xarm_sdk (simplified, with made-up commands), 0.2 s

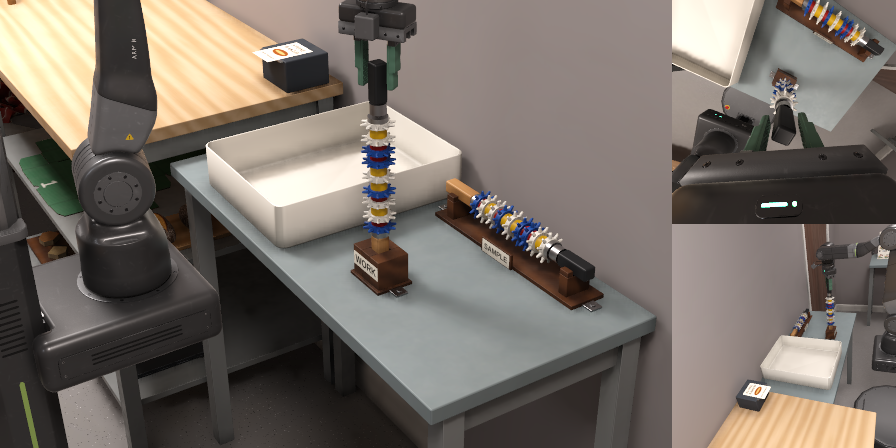R 455 -157 366, -1 0 -100, 51 -86 0, 40. Base. Camera -380 -1478 979, 43 76 -49, 86 -51 -4
arm.set_servo_cartesian([455.1, -156.8, 366.4, -179.7, 0.4, 30.6])
arm.set_gripper_position(306)
base.move(0.0, 0.0, 0.0)

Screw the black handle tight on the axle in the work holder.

arm.set_servo_cartesian([455.1, -156.6, 365.8, -179.7, 0.4, 56.1])
base.move(0.1, 0.0, 0.0)
